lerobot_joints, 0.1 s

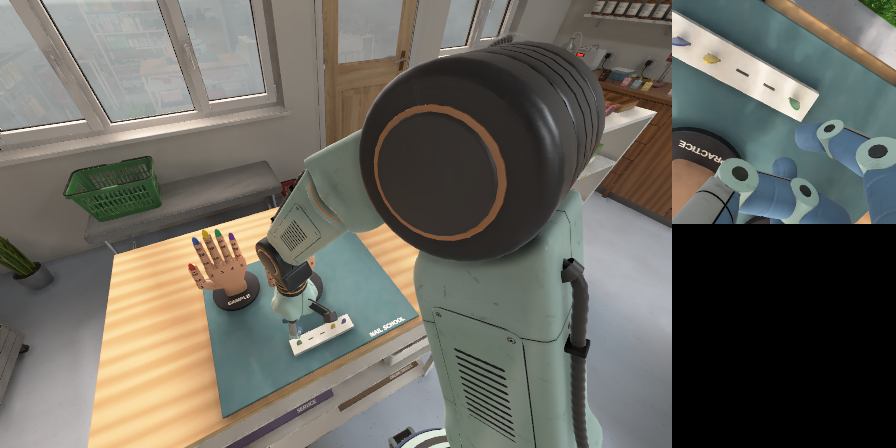R joints -18 14 124 -4 35 -69, 353 117 123, 0 0 -100, 0 100 0, 26, tips 0 29 103, 15 9 147, -15 9 147. Torso joints 276. Base. Camera 47 173 712, 66 -32 -68, -44 -90 0
{"j1.pos": -17.7, "j2.pos": 13.6, "j3.pos": 124.4, "j4.pos": -4.3, "j5.pos": 34.8, "j6.pos": -69.0, "grip.pos": 18, "thumb_x.pos": 0.0, "thumb_y.pos": 28.7, "thumb_z.pos": 102.6, "index_x.pos": 14.9, "index_y.pos": 8.7, "index_z.pos": 146.7, "middle_x.pos": -14.6, "middle_y.pos": 8.8, "middle_z.pos": 146.6, "t1.pos": 276.4, "forward.pos": 0.0, "left.pos": 0.0, "turn_left.pos": 0.0}

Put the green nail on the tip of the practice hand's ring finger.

{"j1.pos": -18.5, "j2.pos": 17.6, "j3.pos": 125.8, "j4.pos": -4.7, "j5.pos": 29.4, "j6.pos": -67.7, "grip.pos": 18, "thumb_x.pos": 0.0, "thumb_y.pos": 28.7, "thumb_z.pos": 102.7, "index_x.pos": 14.6, "index_y.pos": 8.0, "index_z.pos": 146.7, "middle_x.pos": -14.2, "middle_y.pos": 8.4, "middle_z.pos": 146.5, "t1.pos": 276.4, "forward.pos": 0.0, "left.pos": 0.0, "turn_left.pos": 0.0}
